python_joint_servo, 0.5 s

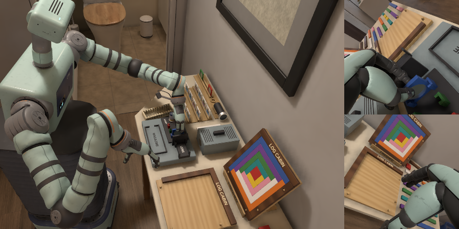R joints 47 54 9 130 163 164 145, 458 -297 259, 0 0 -100, 100 0 0, 81, tips 13 -10 103, 18 89 104, 3 90 105. L joints 65 27 -35 83 93 -87 2, 574 9 93, 2 -4 -100, -32 95 -4, 5, tips 13 -30 104, 18 -47 105, 4 -48 105. Torso joints 179. Base. Camera 553 -830 1013, -1 71 -71, 100 5 5
right.servo_j([0.821, 0.948, 0.150, 2.273, 2.848, 2.869, 2.537])
right.gripper.move(0.081)
right.move_thumb(0.013, -0.010, 0.103)
right.move_index(0.018, 0.089, 0.104)
right.move_middle(0.003, 0.090, 0.105)
left.servo_j([1.133, 0.475, -0.607, 1.451, 1.619, -1.510, 0.038])
left.gripper.move(0.005)
left.move_thumb(0.013, -0.030, 0.104)
left.move_index(0.018, -0.047, 0.105)
left.move_middle(0.004, -0.048, 0.105)
torso.move(0.179)
base.move(0.000, 0.000, 0.000)

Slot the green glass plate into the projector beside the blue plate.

left.servo_j([1.153, 0.496, -0.604, 1.473, 1.638, -1.531, 0.084])
left.gripper.move(0.018)
left.move_thumb(0.013, -0.023, 0.104)
left.move_index(0.018, -0.055, 0.105)
left.move_middle(0.004, -0.055, 0.105)
